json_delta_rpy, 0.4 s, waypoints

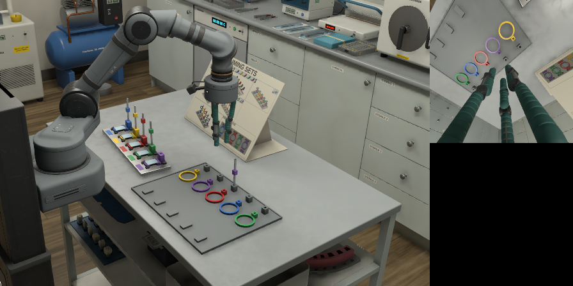R 530 -96 168, 0 0 -100, 3 100 0, 28. Base. Camera -405 -1285 951, 54 70 -47, 80 -60 2

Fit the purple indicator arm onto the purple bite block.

{"arm": {"position": {"x": 14.7, "y": -54.5, "z": -21.7}, "rotation": {"roll": -0.2, "pitch": -0.4, "yaw": 1.0}}, "base": {"forward": -0.1, "left": -0.1, "turn_left": 0.0}}
